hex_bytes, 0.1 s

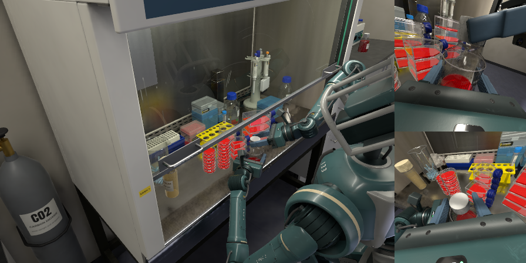R 202 601 911, -86 41 31, 34 0 94, 54. L 209 682 921, 45 5 89, 89 1 -45, 71. Camera 1535, -3 51 86, 100 5 0

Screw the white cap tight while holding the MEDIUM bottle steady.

7FE7F67F89C989776882B7FF8017FC800800800706
